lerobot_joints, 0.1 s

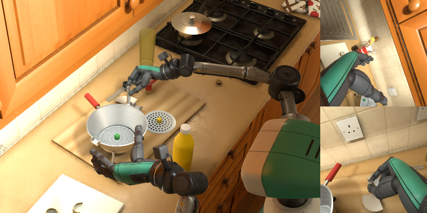R joints -33 98 47 92 -89 32 -111, 642 -442 92, 50 58 -65, 75 -66 -1, 1, tips 15 35 124, 16 57 125, 7 43 70, -10 40 62, -21 39 56. L joints 101 42 -31 117 61 -91 145, 510 105 415, 56 -83 -5, -74 -53 41, 96, tips 15 12 123, 21 -106 124, 4 -106 125, -13 -107 122, -28 -104 102. Torso joints 171. Base. Camera 240 917 1307, 15 -72 -67, -97 -25 5
{"right_j1.pos": -32.8, "right_j2.pos": 98.0, "right_j3.pos": 46.9, "right_j4.pos": 91.7, "right_j5.pos": -89.2, "right_j6.pos": 32.4, "right_j7.pos": -111.0, "right_grip.pos": 1, "right_thumb_x.pos": 14.8, "right_thumb_y.pos": 34.6, "right_thumb_z.pos": 123.7, "right_index_x.pos": 15.9, "right_index_y.pos": 57.0, "right_index_z.pos": 125.1, "right_middle_x.pos": 6.7, "right_middle_y.pos": 43.4, "right_middle_z.pos": 69.8, "right_ring_x.pos": -10.2, "right_ring_y.pos": 40.4, "right_ring_z.pos": 62.0, "right_little_x.pos": -20.9, "right_little_y.pos": 39.4, "right_little_z.pos": 56.1, "left_j1.pos": 101.5, "left_j2.pos": 42.0, "left_j3.pos": -30.6, "left_j4.pos": 117.3, "left_j5.pos": 60.7, "left_j6.pos": -91.1, "left_j7.pos": 145.4, "left_grip.pos": 100, "left_thumb_x.pos": 15.0, "left_thumb_y.pos": 12.0, "left_thumb_z.pos": 123.1, "left_index_x.pos": 21.1, "left_index_y.pos": -105.6, "left_index_z.pos": 124.2, "left_middle_x.pos": 4.0, "left_middle_y.pos": -106.2, "left_middle_z.pos": 125.3, "left_ring_x.pos": -12.6, "left_ring_y.pos": -106.9, "left_ring_z.pos": 121.5, "left_little_x.pos": -28.2, "left_little_y.pos": -104.4, "left_little_z.pos": 102.2, "t1.pos": 170.7, "forward.pos": 0.0, "left.pos": 0.0, "turn_left.pos": 0.0}

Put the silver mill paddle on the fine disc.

{"right_j1.pos": -32.8, "right_j2.pos": 98.0, "right_j3.pos": 46.9, "right_j4.pos": 91.7, "right_j5.pos": -89.2, "right_j6.pos": 32.4, "right_j7.pos": -111.0, "right_grip.pos": 0, "right_thumb_x.pos": 15.9, "right_thumb_y.pos": 47.8, "right_thumb_z.pos": 119.3, "right_index_x.pos": 17.8, "right_index_y.pos": 44.6, "right_index_z.pos": 120.7, "right_middle_x.pos": 6.7, "right_middle_y.pos": 43.5, "right_middle_z.pos": 66.3, "right_ring_x.pos": -10.2, "right_ring_y.pos": 40.4, "right_ring_z.pos": 58.6, "right_little_x.pos": -21.0, "right_little_y.pos": 39.4, "right_little_z.pos": 54.3, "left_j1.pos": 101.5, "left_j2.pos": 42.0, "left_j3.pos": -30.6, "left_j4.pos": 117.3, "left_j5.pos": 60.7, "left_j6.pos": -91.1, "left_j7.pos": 145.4, "left_grip.pos": 100, "left_thumb_x.pos": 15.0, "left_thumb_y.pos": 12.0, "left_thumb_z.pos": 123.1, "left_index_x.pos": 21.1, "left_index_y.pos": -105.6, "left_index_z.pos": 124.2, "left_middle_x.pos": 4.0, "left_middle_y.pos": -106.2, "left_middle_z.pos": 125.3, "left_ring_x.pos": -12.6, "left_ring_y.pos": -106.9, "left_ring_z.pos": 121.5, "left_little_x.pos": -28.2, "left_little_y.pos": -104.4, "left_little_z.pos": 102.2, "t1.pos": 170.7, "forward.pos": 0.0, "left.pos": -0.1, "turn_left.pos": 0.0}
